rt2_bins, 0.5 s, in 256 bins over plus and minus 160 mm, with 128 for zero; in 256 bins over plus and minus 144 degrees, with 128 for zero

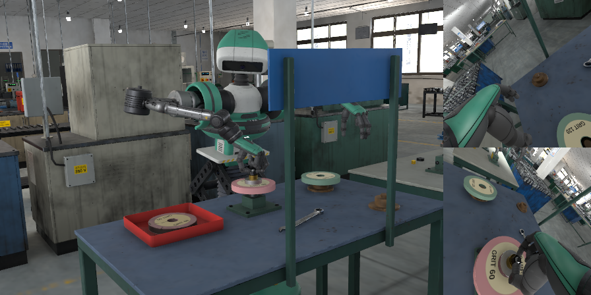R 446 -253 124, 0 0 -100, 66 76 0, 7, tips 17 31 106, 18 61 107, 7 45 63, -10 42 56, -22 42 51. L 501 191 218, 1 -1 -100, -100 0 -1, 78, tips 15 0 124, 24 -93 126, 6 -94 126, -10 -40 66, -21 -39 59. Base. Camera 1605 -1160 475, -82 55 -17, 56 83 -4

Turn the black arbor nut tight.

0 127 127 128 128 128 87 255 128 128 128 128 128 128 128 128 128 128 129 127 128 128 128 128 128 128 128 128 128 47 128 128 128 128 128 128 128 128 128 128 128 128 128 128 128 128 128 128
